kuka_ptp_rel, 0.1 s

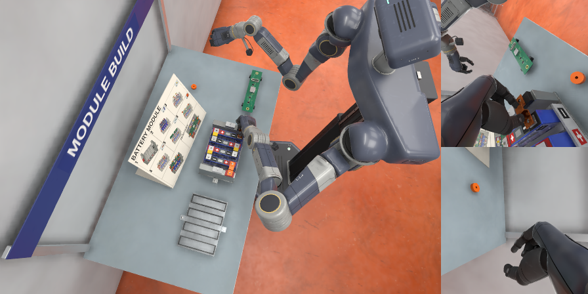R joints 34 15 1 99 18 -67 -72, 500 -448 171, 26 -54 -80, 91 42 0, 13, tips 15 27 125, 15 66 125, 6 44 75, -10 41 66, -22 39 59. L joints 35 82 -125 109 53 -19 -15, 373 0 134, 38 -10 -92, 23 97 -1, 4, tips 16 -33 125, 16 -59 126, 7 -45 65, -10 -43 58, -21 -42 52. Torso joints 730. Base. Camera 510 481 1244, -4 -33 -94, -100 -3 5

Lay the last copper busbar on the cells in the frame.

R: GRIP(12.8)
L: PTP_REL {A1 0.02, A2 -0.14, A3 -0.27, A4 -0.30, A5 -0.04, A6 0.31, A7 -0.17}
L: GRIP(0.0)
